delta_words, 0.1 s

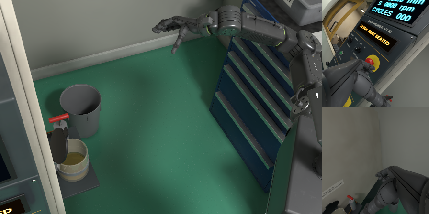R 88 798 904, -66 65 -38, -57 -10 82, 81, tips 13 -10 103, 18 89 104, 3 90 105, -11 90 102, -24 88 86. L -108 840 276, 2 13 99, 100 4 -2, 81, tips 13 10 103, 18 -89 104, 3 -89 105, -11 -90 102, -24 -88 86. Camera 2070, 7 78 62, 100 -10 0

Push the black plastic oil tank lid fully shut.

R left 84 down 90 near 17 tipaway 9 ccw 10 tipright 2t500500500i500500500m500500500r500500500l500500500 L left 1 tipaway 0
